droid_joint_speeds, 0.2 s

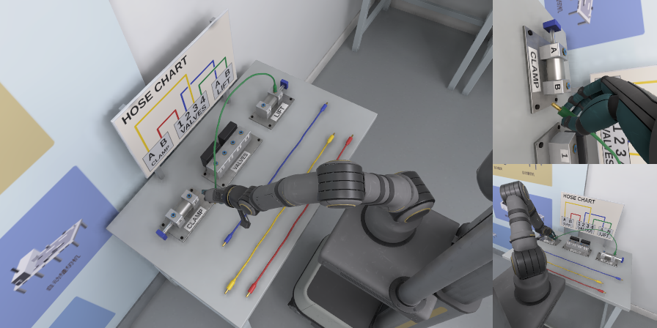R joints -54 41 -27 112 42 -21 -45, 541 181 88, 39 -37 -85, 84 51 17, 8, tips 12 28 105, 21 49 105, 5 50 105. Torso joints 580. Base. Camera 110 510 1152, 33 -38 -86, -82 -56 -7

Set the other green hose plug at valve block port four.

[-0.22, 0.04, -0.24, 0.12, -0.12, -0.29, -0.35, 1.00, 0.000, 0.000, 0.000, 0.000, 0.000, 0.000, 0.000, 0.000, 0.000, 0.000, 0.000, 0.000, 0.00]
